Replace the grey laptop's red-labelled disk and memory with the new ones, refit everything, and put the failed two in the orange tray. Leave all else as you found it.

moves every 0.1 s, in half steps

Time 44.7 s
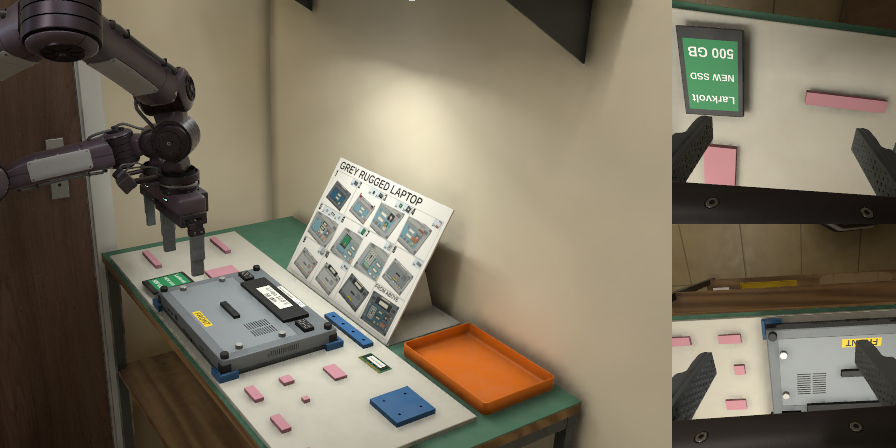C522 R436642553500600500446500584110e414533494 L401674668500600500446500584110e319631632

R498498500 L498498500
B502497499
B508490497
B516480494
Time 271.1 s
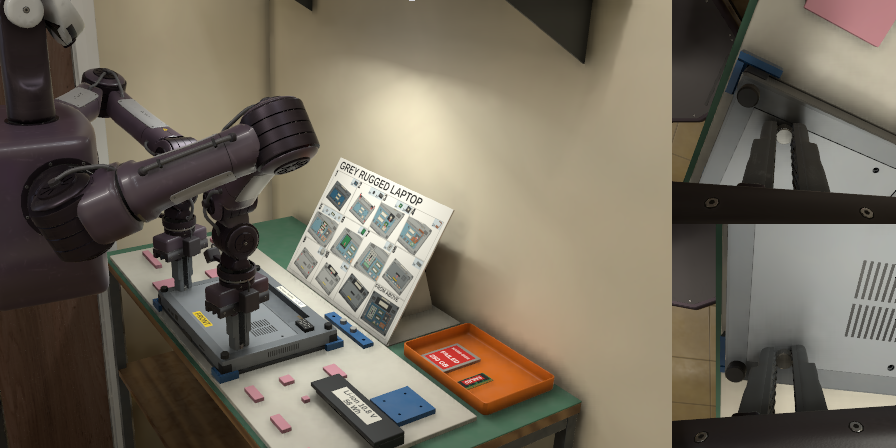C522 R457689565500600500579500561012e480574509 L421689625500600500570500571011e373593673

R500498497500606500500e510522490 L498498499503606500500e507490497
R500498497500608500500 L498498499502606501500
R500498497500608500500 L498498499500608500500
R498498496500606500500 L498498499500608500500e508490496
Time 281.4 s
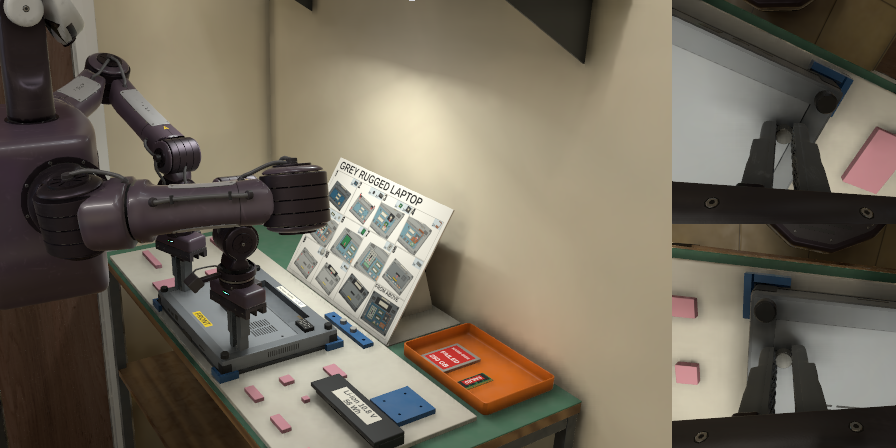C522 R457689565500600500432500574012e485594502 L421689625500600500423500564012e376585671

hold
hold
hold
hold
R498498499500468500500 L500498497500466500500e504498498
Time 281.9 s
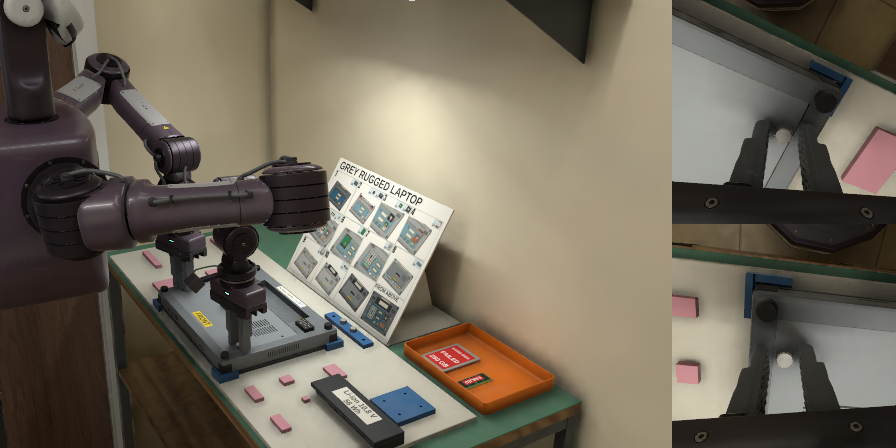C522 R457689564500600500430500571023e485594502 L421689625500600500421500561023e376585671

R498498499500432500500 L500498497500432500500
R500498497500412500500 L498498499501412498500
R500500497500402500500e497482508 L498500499501402498500
R498500499501396498500 L498500499500398500500
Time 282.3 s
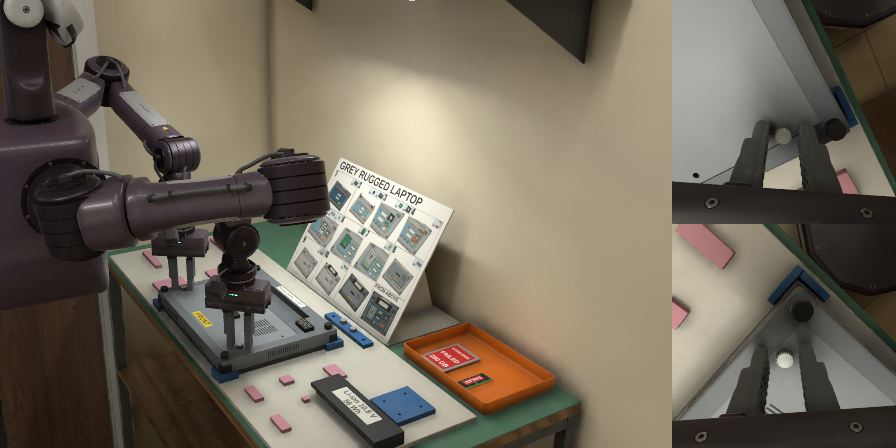C522 R457689564500600500401500511023e485591503 L421689625500600500400500498023e375587672

R498498499501396498500 L498498499500396500500e503506500
R498498499500396500500 L498498499500396500500
R498500496500396500500e495478506 L500498497500396497500
R498500499500396500500 L500500497501396498500
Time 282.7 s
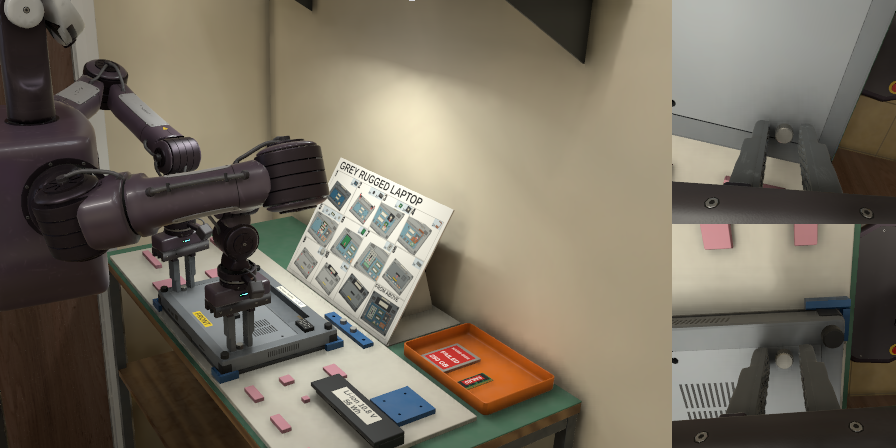C522 R457689564500600500422500437023e484587504 L421689625501600500431501427023e374589672

R498498499500396500500 L497500498500396500500e502506501
R500498497500396500500 L500498497500396500500
R500500497500396500500e493478513 L500498497500396500500
R498500499500396500500 L498500499500396500500
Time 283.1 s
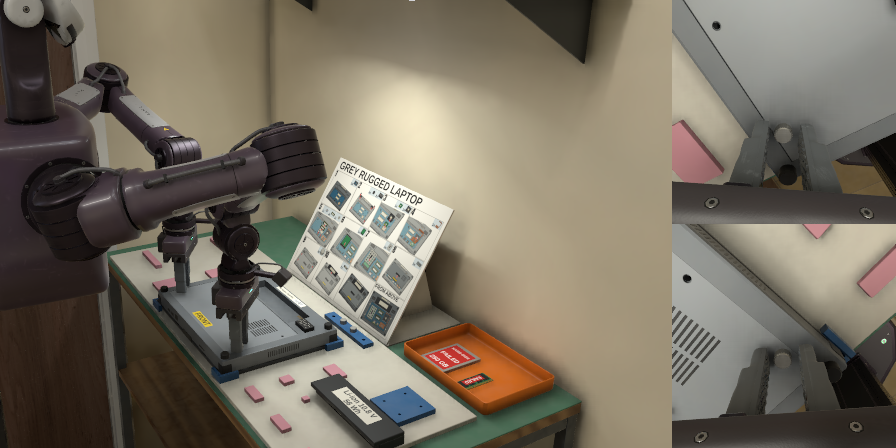C522 R457689564500600500480500402023e483582506 L421689625500600500493500400023e374590673

R498498499501398498492 L498500499500396500492
R498498499501408498500 L498498499500406500500e499506502
R500498497500422500500 L500498497501422498500
R500500497500454500500 L500498497501454498500
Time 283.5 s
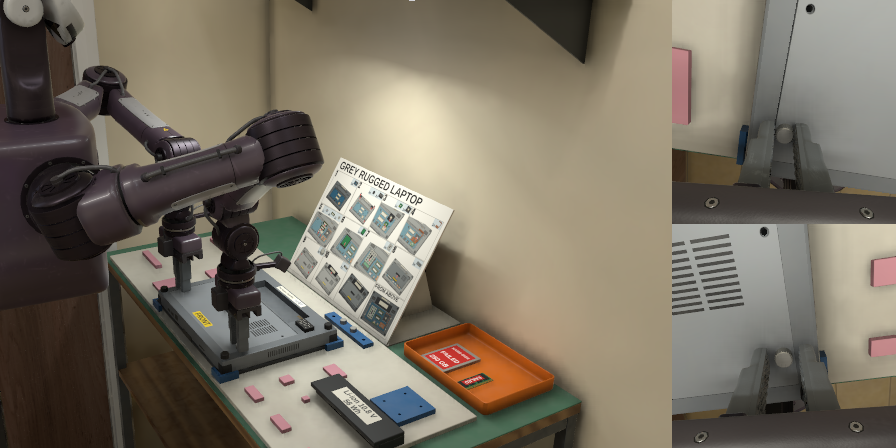C522 R457689564500600500547500412023e481578508 L421689625500600500559500419015e373592673

R500500497500484500500 L500498497500486500494
R498498499500498500493 L500498497500498500500
R498498499 L498498499500500500495
hold
L498498499500500500495
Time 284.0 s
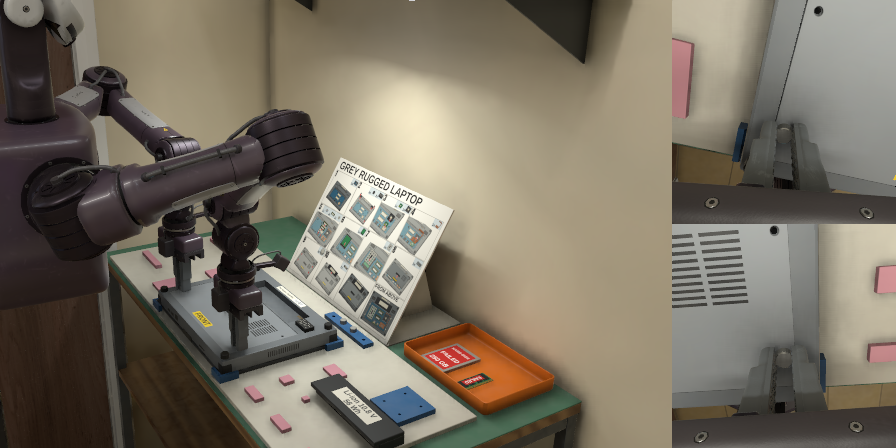C522 R457689564500600500553500415012e481578508 L421689625500600500564500424012e373592673

R500498497500500500495
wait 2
R500498497500532500500e500502500 L498498499500534500500
R500498497500568500500 L498498499500568500500
R500498497500588500500 L498498499500588500500e504488498
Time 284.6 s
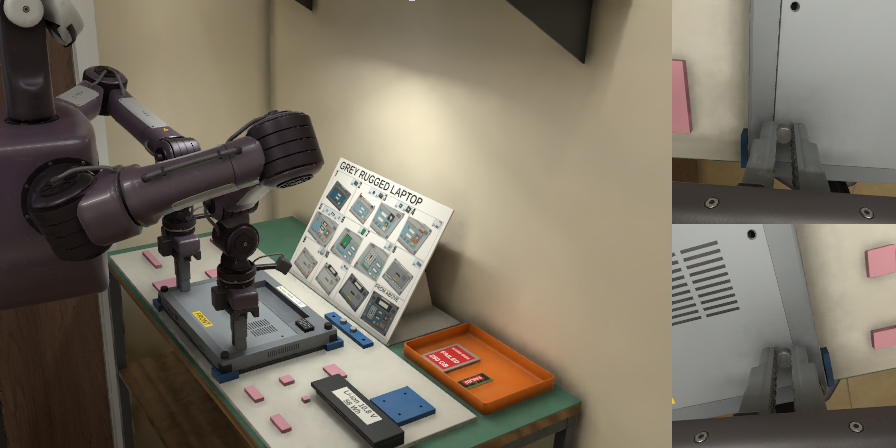C522 R457689565500600500531500405011e482579507 L421689625500600500544500410011e373592673

R500498497500598500500 L498498499500600500500
R500498497500602500500e506520492 L498498499500606500500
R500498497500604500500 L498498499500604500500
R500498497500604500500 L498498499500604500500
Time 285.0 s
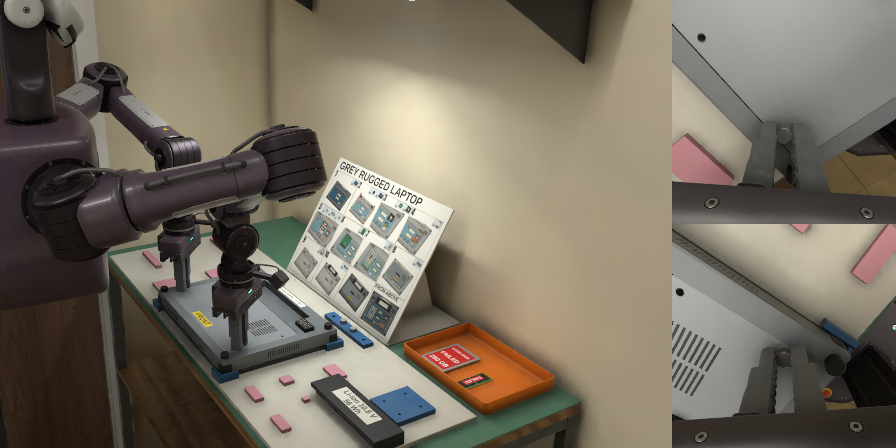C522 R457689565500600500457500410011e483584505 L421689625500600500469500405011e374590673

R500498497500604500500e506520492 L498498499500604500500e504488498
R500498497500604500500 L498498499500604500500
R500498497500604500500 L498498499500604500500
R500498497500604500500e504518495 L500498497500604500500e508488496
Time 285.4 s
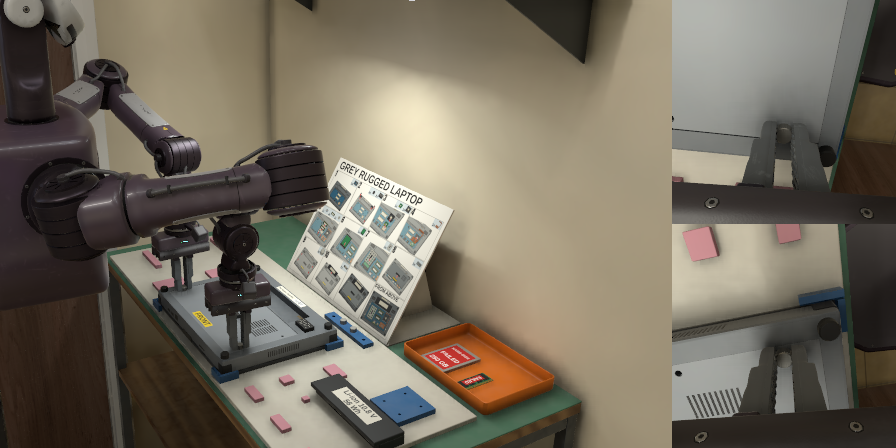C522 R457689564500600500406500467011e484589503 L421689625500600500411500455011e374588672

R500498497500604500500 L500498497503604500500
R498498499501604498500 L498498499503606500500
R498498499501602498500e502516497 L498498499500604500500
R498498499500594500500 L498498499499594502500
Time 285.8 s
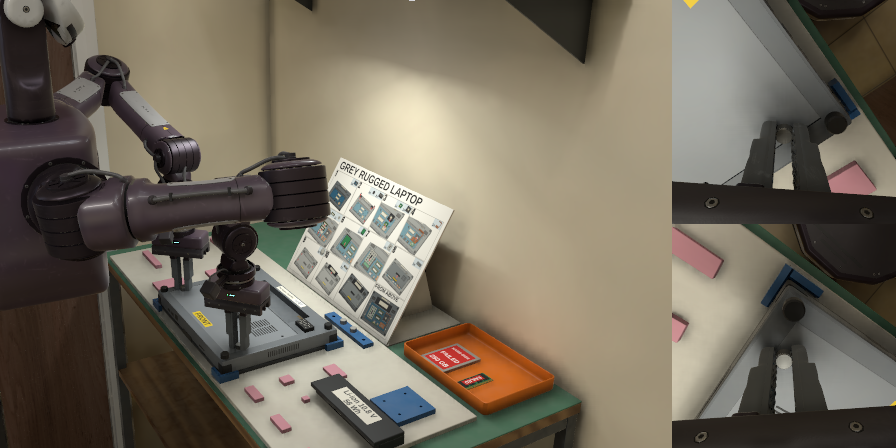C522 R457689564500600500409500542012e485592502 L421689625500600500405500530012e375586672

R498498499500580500511 L498498499500580500511e506488495
R500498497500548500500 L498498496500548500500
L498498496500518500500
hold
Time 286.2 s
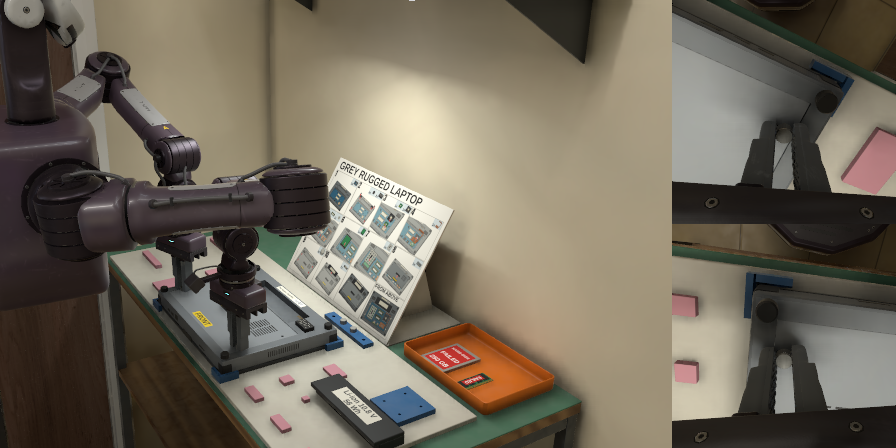C522 R457689564500600500431500572012e485594502 L421689625500600500422500563012e376584671

hold
hold
hold
hold
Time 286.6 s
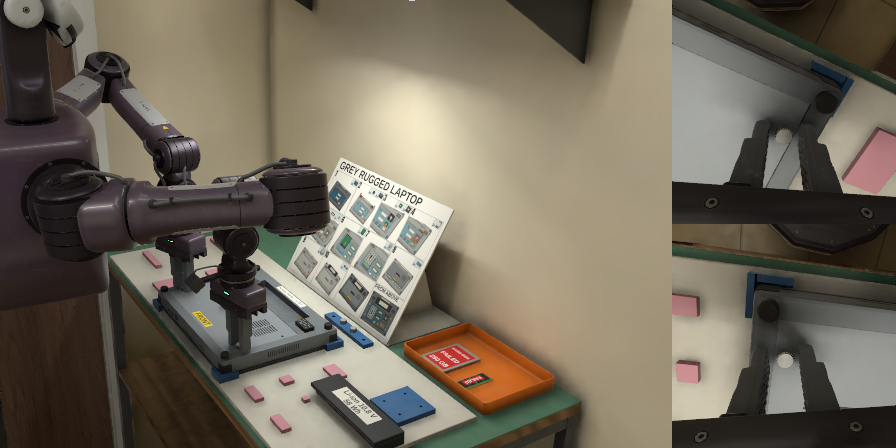C522 R457689564500600500431500572023e485594502 L421689625500600500423500564023e376584671

R501480498 L501482498500498500500
R505462496501496498500e497464490 L507466497500496500500
R516470492500488500500e494452491 L520470492500488500500
R531486488500482500500e496468482 L535486486500480500500
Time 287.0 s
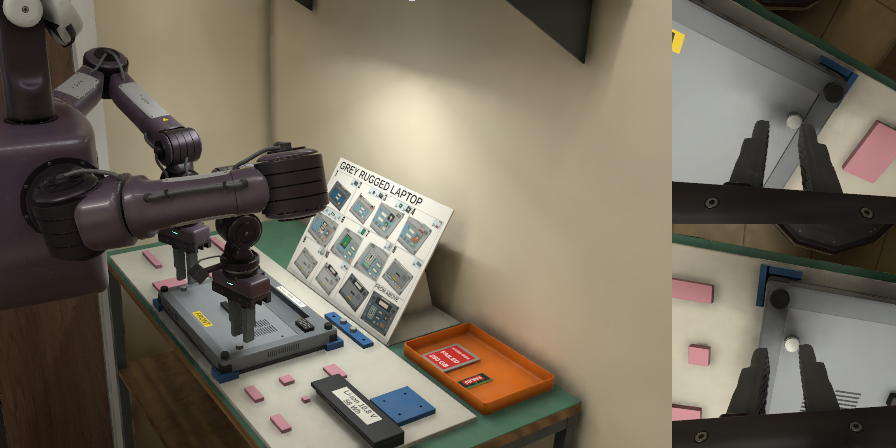C522 R460683563500600500427501568023e484588500 L424684624500600500419500558023e376582671

R551496485500474500500 L552496483502472501500
R560498482500466500500 L564498482502468501500
R564498480500462500500 L567498479500464500500
R562498478500462500500 L567498479500464497500
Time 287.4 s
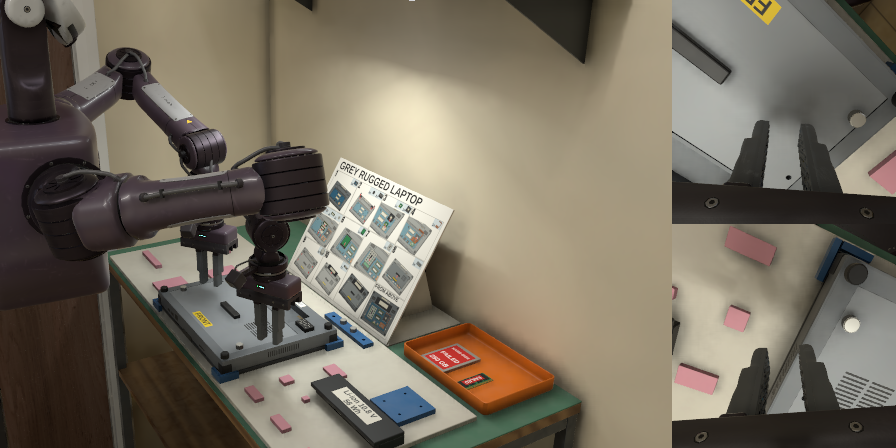C522 R473683560500600500412500547023e484586493 L438684620500600500407500536023e389581666

R561498477500464500500 L566498481500464497500
R561498480501464498500 L566498481501464498500
R563498481501462498500e495490486 L566500481500464500500
R564498480500462500500 L568498480500464500500
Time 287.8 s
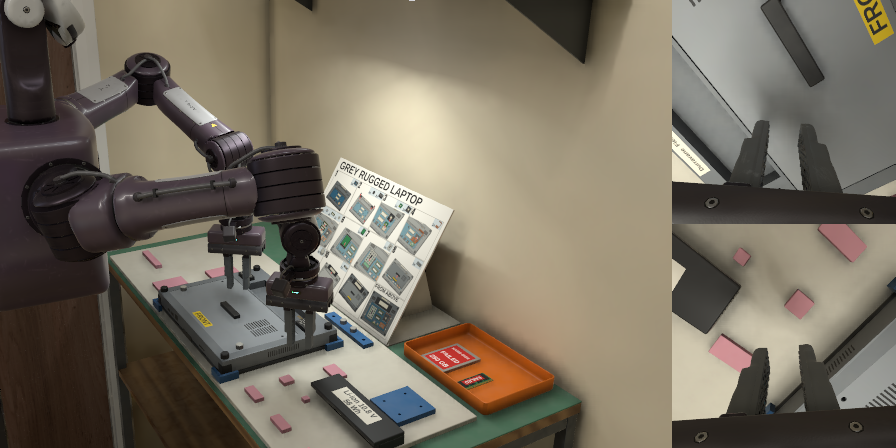C522 R486683556500600500403500525023e483584488 L452684616500600500401500513023e401583660

R563498481500464500500 L567498482500464500500
R560500482498464499500 L566498481501464498500
R549498483500470497500 L564500482500464497500
R534498487501474498500 L564498482500464497500
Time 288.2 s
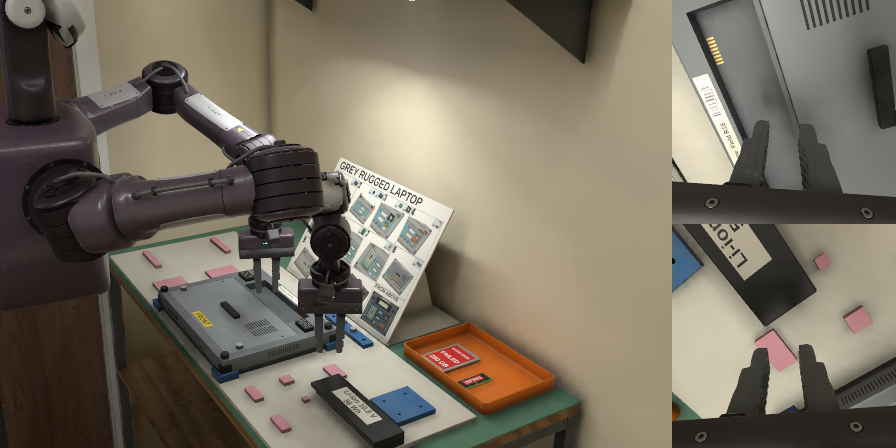C522 R500683552500600500400500497023e482583486 L469684612500600500402500481023e411586652

R516498494500454500500 L564498482500464500500
R503498500498430499500 L566498481500464500500
R497498500500410497500 L566498481501464498500
R497498500500398500500 L564498482501466498500
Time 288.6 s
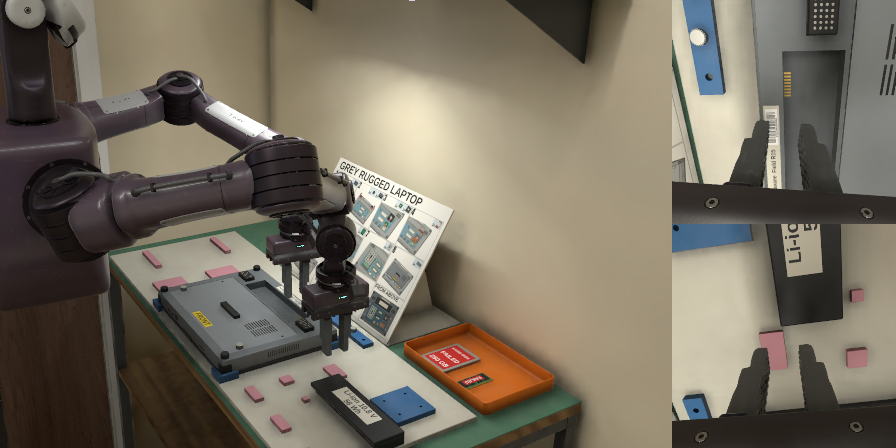C522 R501683551500600500412500452023e482581486 L482684608500600500409500458023e421589642

R497498500500392500500e501496508 L564498482500466497500
R497498500500392500500e503508502 L566498484500464497500
R496500499498402499500 L566500484500464500500
R497498500501420498500 L562500483500466500500
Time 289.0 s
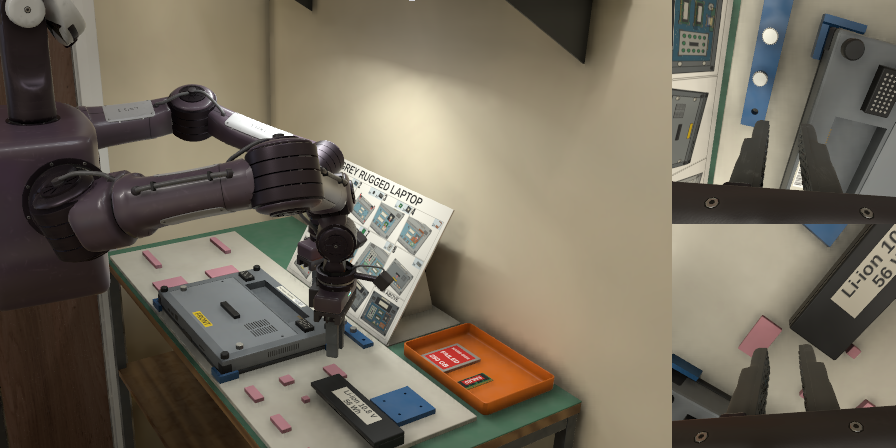C522 R501683551500600500479500402023e482581487 L499684604499600500426499433023e429593627

R497496500501452498500e500502503 L551504487501472498500
R496498499 L537512493501478498500e523526420
L521526495500486497500e513526445
L508532499e507530466
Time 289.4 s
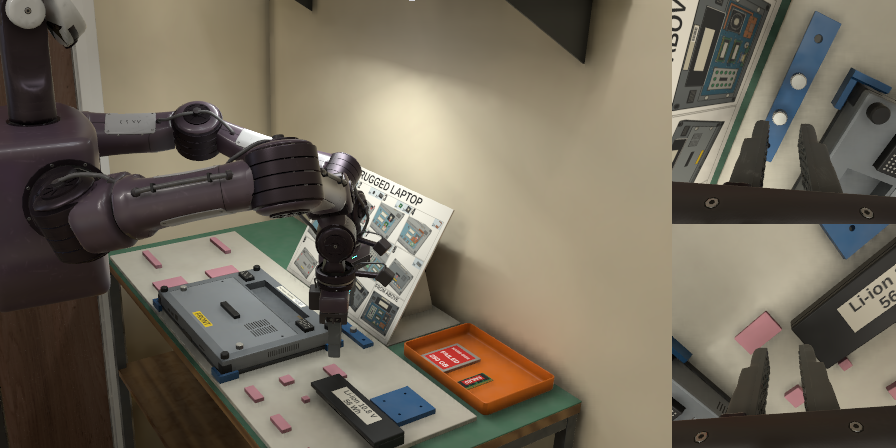C522 R501683551500600500493501400023e482581486 L506687601500600500436500423023e434598612

L499526502e502526480
Le501514488
hold
hold
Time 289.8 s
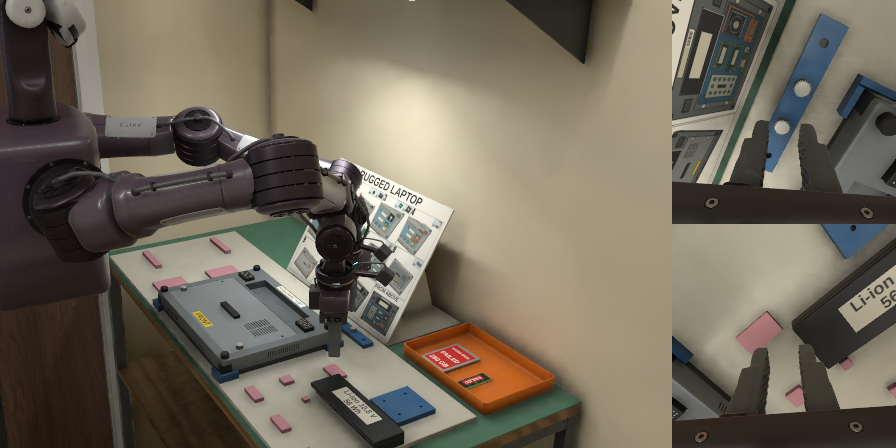C522 R501683551500600500492500400023e482581486 L507691601500600500436500423023e434601610

hold
hold
R498498503 L490498503
L489500505
R496498502
